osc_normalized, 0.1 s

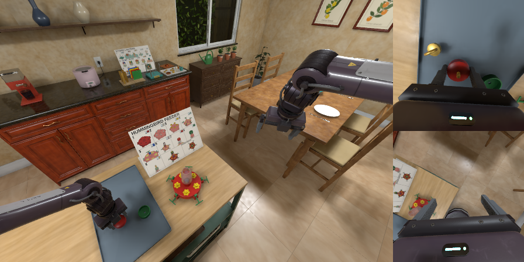R 549 -340 413, 27 -11 -96, -38 -92 0, 110. L 404 336 34, 0 0 -100, 72 -69 0, 53. Base. Camera 140 -5 804, 75 -5 -66, -7 -100 0

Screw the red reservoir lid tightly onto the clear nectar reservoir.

[0.000, 0.000, 0.000, 0.000, 0.000, 0.000, -1.00, 0.038, -0.072, 0.095, -0.001, -0.003, 0.132, 0.09, 0.000, 0.000, 0.000]
